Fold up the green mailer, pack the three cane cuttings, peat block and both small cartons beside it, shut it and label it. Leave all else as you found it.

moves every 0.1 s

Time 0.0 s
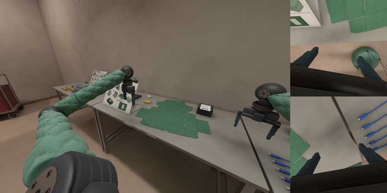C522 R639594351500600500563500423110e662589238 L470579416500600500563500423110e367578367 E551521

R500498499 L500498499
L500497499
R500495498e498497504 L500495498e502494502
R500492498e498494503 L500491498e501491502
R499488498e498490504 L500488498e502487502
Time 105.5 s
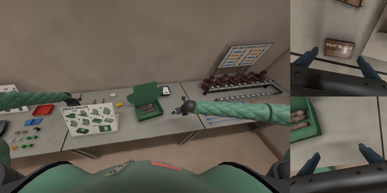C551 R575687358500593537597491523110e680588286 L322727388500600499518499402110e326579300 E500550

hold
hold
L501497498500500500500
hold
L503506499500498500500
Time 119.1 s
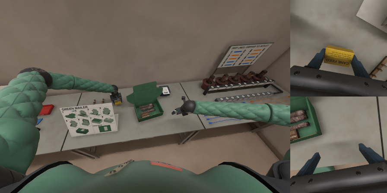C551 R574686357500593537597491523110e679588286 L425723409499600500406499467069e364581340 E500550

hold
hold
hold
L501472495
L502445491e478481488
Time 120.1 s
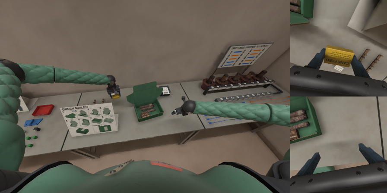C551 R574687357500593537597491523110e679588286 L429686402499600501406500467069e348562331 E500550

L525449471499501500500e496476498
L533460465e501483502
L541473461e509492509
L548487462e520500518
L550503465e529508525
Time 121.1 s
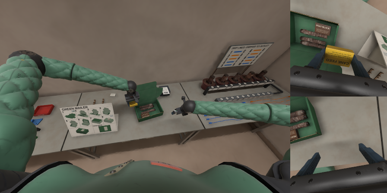C551 R574687357500593537597491523110e679588286 L477681372499600500405499469069e370564347 E500550

L553530498e556528526
L552530503e554530521
L553530506e556531518
L552529510e557530515
L551530513e557531511
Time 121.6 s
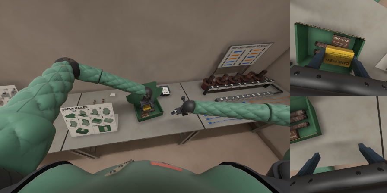C551 R573687357500593537597491523110e678588286 L507698374499600499405499469069e399579358 E500550

L551529515e559531508
L548530515501501499500e557531504
L529536510e540533498
L507542503e522534493
L497547499e517534491
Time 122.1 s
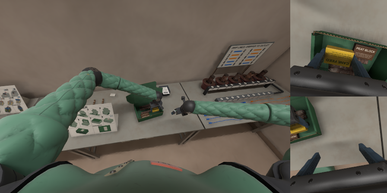C551 R573687357500593537597491523110e677588286 L525718380499600500405499470069e420595359 E500550

L496545499e517533490
L498533499e516526492
L498518500
L498508501
L498503503500500500514
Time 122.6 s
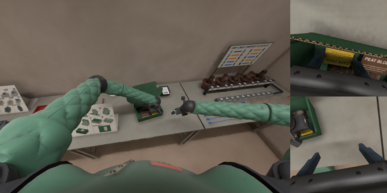C551 R573687357500593537597491523110e678588286 L525734380500600500405500470069e425605356 E500550

L499500501500500500509
hold
hold
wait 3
L499498499
L498498499
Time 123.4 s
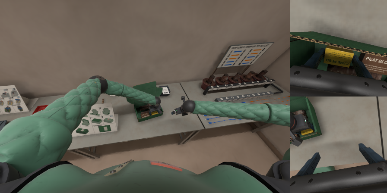C551 R573687357500593537597491523110e678588286 L525735381500600500405500470078e425605356 E500550

hold
hold
hold
L499476499
L500456499
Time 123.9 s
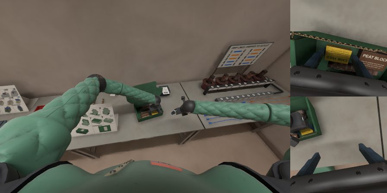C551 R573687357500593537597491524110e678588286 L525728381500600500405500470078e424603356 E500550

L499456500e494476508
L498467498e497482506
L499469499e499485505
L496469498500498500500e495485504
L479463490500491500500
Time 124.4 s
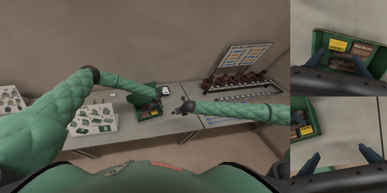C551 R573687357500593537597491523110e678588286 L523709380500600500406500467078e418590360 E500550

L460459482500484500500
L449458479500480500500
L446460478499477500500e446477489
L444463480499475500500
L443467482499474500517
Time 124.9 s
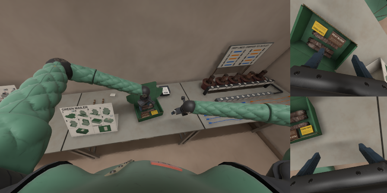C551 R573687357500593537597491524110e678588286 L496688370500600501427501432078e388576355 E500550

L439471486499471501500
L437476490499468501500e442487470
L433482497500466500500e444489466
L434489504500465500500e449495464
L437497513499464500500e459500467
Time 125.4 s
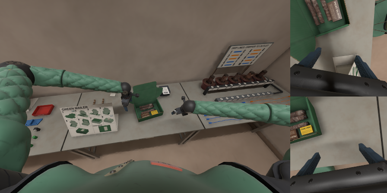C551 R574687357500593537597491524110e679588286 L465679369500600501475501403095e355570336 E500550

L440503522499464500500e469502472
L442509532500464501500e476504477
L446514538500465501500e486507485
L451518543500466500500e494510492
L456520547501468500500
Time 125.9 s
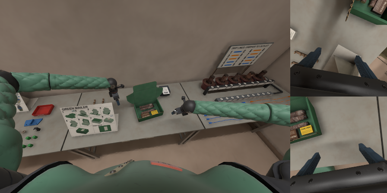C551 R574687358500593537597491524110e679588286 L433686390500600499547499412095e342572324 E500550

L460521548501470501500
L463522549501471501500
L466523551501472500500e521518517
L467526552501473500500e526520520
L470527552501474500500e531524522
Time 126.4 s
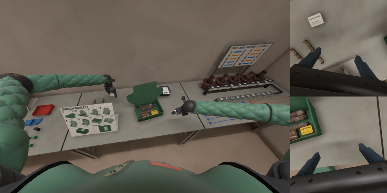C551 R574687357500593537597491523110e679588286 L413700418500600499586500449095e348580328 E500550

L471530552501473500500e537529524
L473531552501473501500e544533525
L475534550501474501500e551537525
L480541539502479501500e555542523
L485545528502485501500e559545520
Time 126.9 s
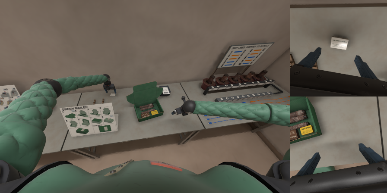C551 R574687357500593537597491523110e679588285 L399721443500600499600500493095e368596338 E500550

L493530515501492500500
L499510504
hold
hold
L505503498501501501500
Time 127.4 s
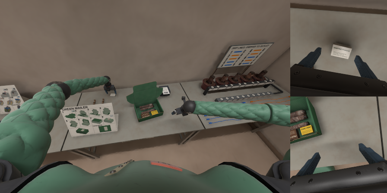C551 R574687357500593537597491523110e679588285 L398726446500600500600500497095e376603340 E500550

L508509498501502501500
L506515498501502500500
L502517498
L501514497
L499506499500500500460
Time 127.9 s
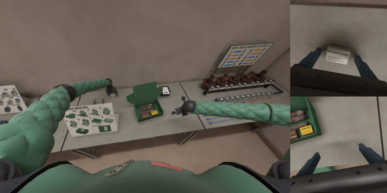C551 R574687357500593537597491524110e679588285 L400734445500600501600500495095e381608340 E500550

L499502499500500500460
L500500498500500500460
L500499498501500500460
hold
L500498498500500500500
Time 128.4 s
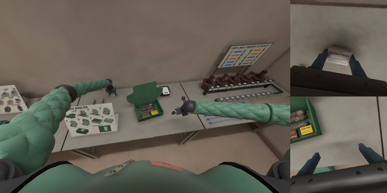C551 R574687357500593537597491523110e679588285 L400735446500600501600500495059e382609340 E500550

L500494498
L500476499500500500493
L499460499500500500504e488478504
L498467499
L499486498
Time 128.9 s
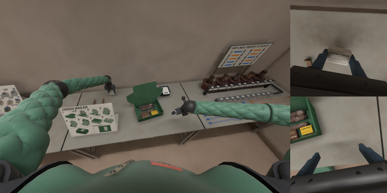C551 R574687357500593537597491523110e679588285 L401724446500600501600500495058e374600340 E500550

hold
hold
hold
hold
hold
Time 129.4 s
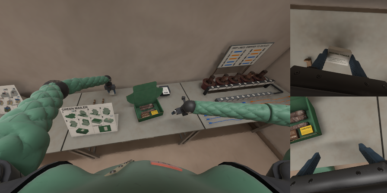C551 R574687357500593537597491524110e679588285 L401724445500600500600500495058e374601340 E500550

hold
L510479481500499500500
L520462464500497500500
L522455456500496500500e464469486
L523458453500497499500e471473488
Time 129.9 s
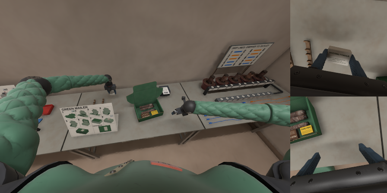C551 R574687357500593537597491524110e679588285 L408711433499600501600501499058e360589334 E500550

L523461452499497499500e475477487
L523464450499496500500e477481486
L524468450499496500500e481485487
L526470449499496499500e484487488
L530473448499495499500e489491491
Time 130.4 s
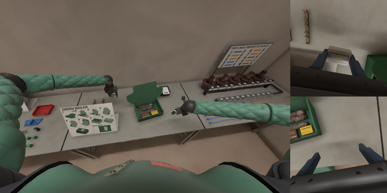C551 R574687357500593537597491523110e679588286 L421693407499600502600501506058e344577325 E500550

L535475448499495500500e494495495
L541480451499495500500e502497503
L546485456499494500500
L552491464499495500500
L557497470499495500500e527512524
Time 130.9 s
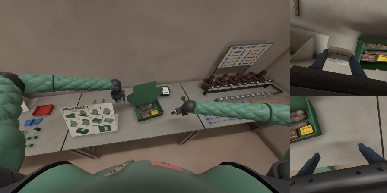C551 R574687358500593537597491523110e679588286 L444684384499600501599501516058e345576326 E500550

L560504476500495499500e535515529
L560510481500495500500e540520530
L560516485500496500500e546525530
L558521490500496499500e550527528
L555528492500496499500e550530524
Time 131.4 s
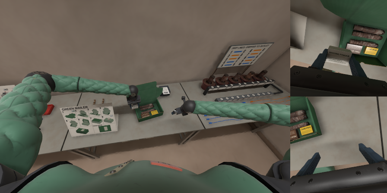C551 R574687357500593537597491523110e679588286 L479693374499600500597501525058e365586340 E500550

L553534494501497499500e551533520
L549538496501497500500e552534516
L542540498501497500500e548533511
L524539498501498499500e534529504
L507537498
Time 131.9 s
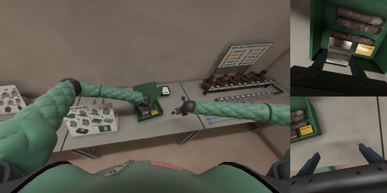C551 R573687357500593537597491523110e678588286 L500715372499600500595501530058e389603347 E500550

L497534500
L497533499
L498526499e514515498
L499517500
L500508501
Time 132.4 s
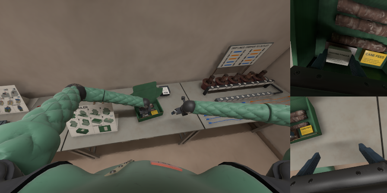C551 R574687357500593537597491523110e678588286 L500728373500600501595500530058e393611345 E500550

L499504499500500500515
L499502499500500500509
hold
hold
hold
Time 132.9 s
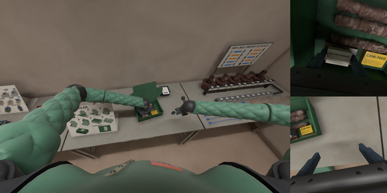C551 R573687357500593537597491523110e678588286 L500730373500600500595500530068e394612344 E500550

L499498498
hold
hold
hold
R494498515501490504500 L499477499
R490498532501480507500 L499457499e492480507
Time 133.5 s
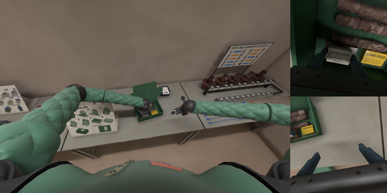C551 R573687360496593537595493529110e678587286 L500726372499600501595500530067e392611345 E500550

R488497537501477508500 L499457500e493478508
R487496537502477509460 L499466499e496484506
R488496538502477509460 L499469499e497486505
R489496536502477509460 L497470500500502500500e495485504
R489495535502477509460 L483467507502512498500e482478500
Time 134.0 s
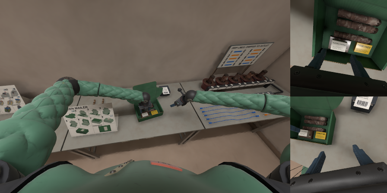C551 R567686379469589532577504564078e676582294 L500708372500600501596500529067e387600347 E500550

R490496532501479508475e484489531 L467465515504522496478e467470495
R490496529501481507500e483495530 L460463517505527495500e463466492
R490495529502481507500e482508524 L460462515505528495500e462466489
R490495529502480507500e481526517 L463462514505528495500e464468487
R491496531502478508500e477536518 L464461515506531495500e465469484
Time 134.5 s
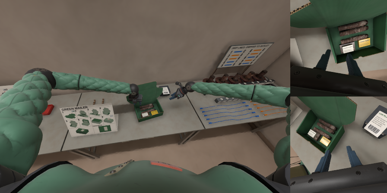C551 R563685398444582515542512590045e669583305 L481687381511599508598491480045e365581341 E500550

R491497532502477509500 L467463516507533495500e468472483
R490496534502477509500 L469467518507534495500e472476483
R490496534502477509500 L473475518506534495500e479482486
R490496533502477508500 L477484519506534494500e487491490
R490496533502477508500 L479490520506534494500
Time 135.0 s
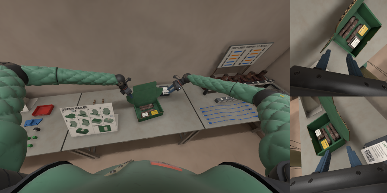C551 R558683417430571489497513599045e653597319 L466672391526596508564489424045e349568331 E500550

R491496532502477508500 L479496519506533495500
R493496527502480507500 L481499517506529495500
R496497513501490503500 L490500508503516497500
L497498500
R502497497501500500500
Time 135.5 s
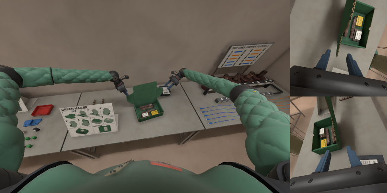C551 R556683428429564471470509595045e637602330 L459672397535594502530491405045e346569326 E500550

R502498498
R501499499500500500500
hold
hold
hold
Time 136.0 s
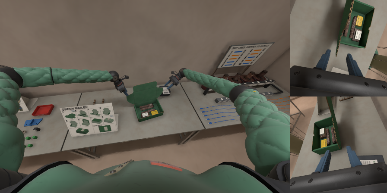C551 R556683428429564471470509595045e636603331 L459672398535594503530492405045e346569327 E500550

L500499499
L501499499
hold
hold
hold
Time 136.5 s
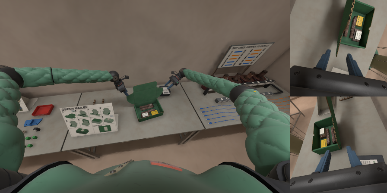C551 R556682428429564472470509595045e636602330 L459672398535594503530492405045e346569327 E500550

R486512493 L507517499e515511512
R472525486 L514536499e523522517
R465532483e476520507 L518544500e528528518
R469527485501500500460 L516540500501500500460e525525516
R481516490501500500460 L511524499501500500460
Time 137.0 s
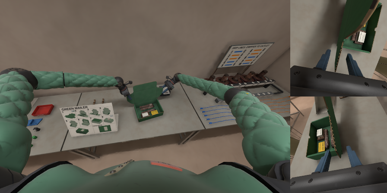C551 R543694422429564472470509595045e631608331 L466689398535594503530492405045e354577332 E500550

R494504495500500500460 L504506498501500500460
R500497497500500500460 L500497498501500500463
hold
hold
L500499499
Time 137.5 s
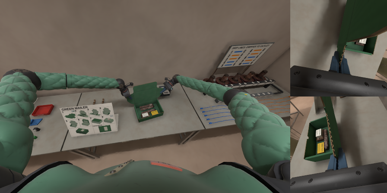C551 R541696421429564472470508595002e631609331 L467691398535594503530492405003e355578333 E500550

hold
hold
hold
R500498499500502500500 L500498498500498500500
R501498495500511499500 L501498496500489501500
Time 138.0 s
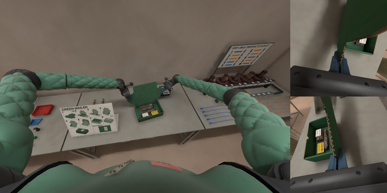C551 R541696421428564472471508595002e631609330 L467691398535594503531492405002e355579333 E500550

R502498492501522498500 L503498494500479502500
R502497489501526498500e528499479 L505498492500475502500
R501498488500527498500e525495482 L505498492499473502500
R500498489500527498500e521492485 L505498493499473502500
R499498490500525498500 L505499494499474502500
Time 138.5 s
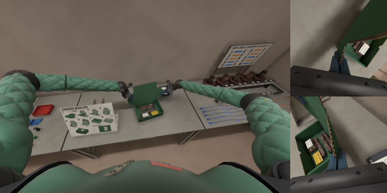C551 R541696417426567508517507598002e649605318 L468691396527595517569493428002e354580333 E500550

R497499492500524498500 L505499496499475502500
R496499492500523498500 L504499496499477502500
R497498493500518498500e499471516 L504498497499481502500e511508507
R497498494500512498500e494474519 L503498498499487501500e511505507
R498499495500509498500e491484516 L502499498499491501500
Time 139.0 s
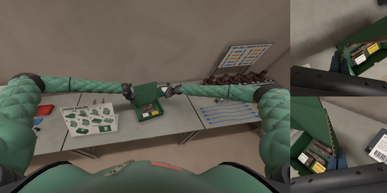C551 R540696414436569534552505585002e654590321 L471691394516596524591495459003e357584334 E500550

R497498494500508499500e492487513 L502499497500492501500
R496499493499507499500e493497508 L502498497500492501500
R496499494499508499500e497513498 L502498497499491501500
R496499493500509499500e500527489 L503498498500491501500
R496499493500512499500e500535484 L503498498500489501500
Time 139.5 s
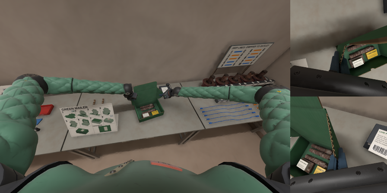C551 R539695413444570544565504576002e656593317 L472691393511596526597496475002e359586334 E500550

R495499493500514499500e497536484 L504498498500486501500
R495499493500514499500e494531488 L504499498500485502500
R494501492503515500500e493532487 L504499496503484502500
R494502490507517502500e492538482 L505500493506483503500
R495503488509518503500e490539481 L507501491509482503500
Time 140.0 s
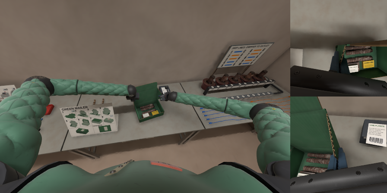C551 R537696410460566563585501553002e655614305 L474691392499595532600499504003e364591336 E500550

R495503487509520503500e486538483 L509502490510479503500
R494505486511520505500e482545479 L509504489512479503500
R496506486515515507500e483548470 L508506487516484503500
R499508486518509507500e485546463 L507508484519490504500
R501510486520504507500e485543459 L506510483521496505500
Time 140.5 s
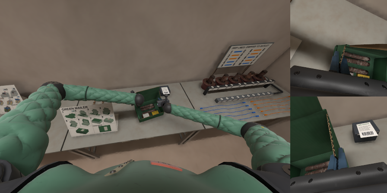C551 R536699404477544587597502524002e649637288 L479693386481583552593499536003e373603338 E500550

R502511487520501506500e484539460 L505512483520499506500
R502512487520500506500e481537463 L504513484520500506500
R502513489519501505500e481529474 L503515486520500506500
R501512490517500504500e482521486 L503514488518500505500
R499508494511500503500 L501510491511500503500
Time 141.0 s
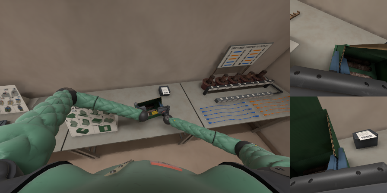C551 R538706398475506597597504525002e641654271 L481700380472555579593496536003e383615339 E500550

hold
L499502499499501499500
hold
hold
L499499499500500500500
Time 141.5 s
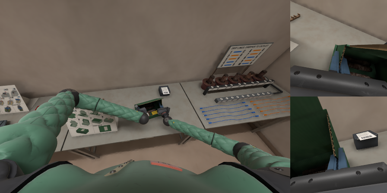C551 R538707398475503597597505525002e640655270 L481701379472552581593496536003e385616339 E500550

hold
hold
hold
L499498499500500500500
hold
